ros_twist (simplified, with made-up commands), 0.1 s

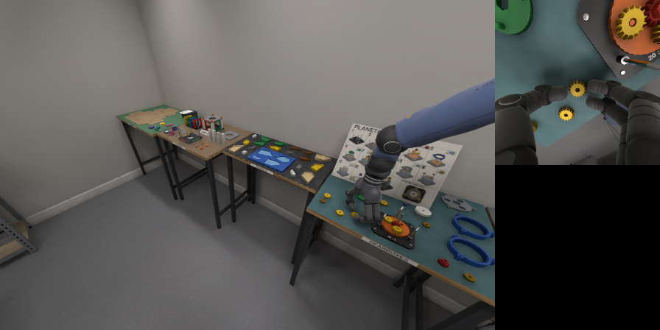R 559 -569 17, -1 1 -100, -100 6 1, 30, tips 0 -27 158, 15 26 160, -15 25 160. Base. Camera 141 -24 613, 82 -15 -56, -18 -98 0

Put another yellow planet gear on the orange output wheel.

twist: {linear: {x: -0.001, y: 0.002, z: -0.016}, angular: {x: 0.00, y: 0.00, z: 0.00}}
gripper: {position: 0.030}
thumb: {thumb_x: 0.000, thumb_y: 0.000, thumb_z: 0.000}
index: {index_x: 0.000, index_y: 0.000, index_z: 0.000}
middle: {middle_x: 0.000, middle_y: 0.000, middle_z: 0.000}
cmd_vel: {linear: {x: 0.000, y: 0.000}, angular: {z: 0.00}}
